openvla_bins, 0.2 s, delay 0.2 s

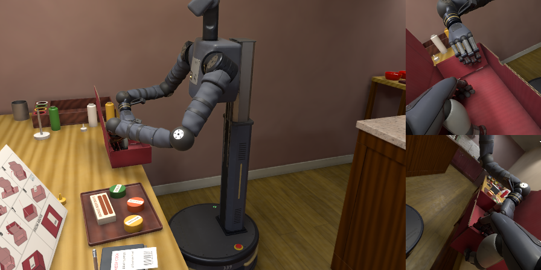R -358 5 1744, 7 99 16, 37 12 -92, 34, tips 15 26 124, 21 74 126, 4 75 125, -12 77 121, -27 72 109. L -357 86 1596, 18 86 48, 39 38 -84, 70, tips 14 -5 124, 21 -90 126, 5 -89 125, -12 -91 121, -28 -93 108. Base. Camera 1480, 2 -93 -37

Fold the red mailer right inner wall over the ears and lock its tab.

127 127 130 124 128 127 39 128 131 127 127 125 127 128 126 127 128 128 128 128 127 128 128 128 128 128 128 128 187 128 128 128 128 128 128 128 128 128 128 128 128 128 128 128 128 128 128
